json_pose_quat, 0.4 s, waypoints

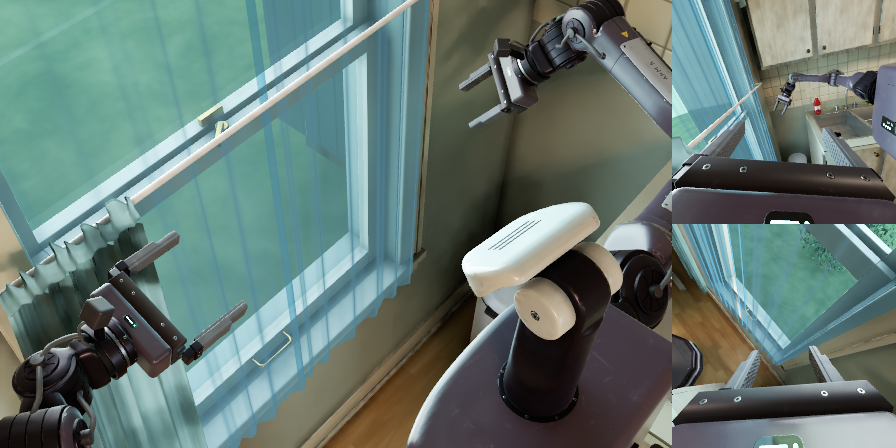R 513 -546 1191, 58 34 -74, 75 -58 32, 70. L 434 126 1424, 0 -100 -7, -96 2 -28, 110. Camera -89 419 2201, 45 -45 -77, -73 -68 -4
{"right": {"position": [0.513, -0.546, 1.191], "rotation": [0.007, -0.813, -0.459, -0.359], "gripper": 0.070}, "left": {"position": [0.434, 0.126, 1.424], "rotation": [0.408, 0.441, -0.584, 0.545], "gripper": 0.110}}

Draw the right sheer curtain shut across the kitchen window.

{"right": {"position": [0.505, -0.540, 1.192], "rotation": [0.017, -0.821, -0.444, -0.358]}, "left": {"position": [0.435, 0.126, 1.424], "rotation": [0.409, 0.441, -0.583, 0.546]}}
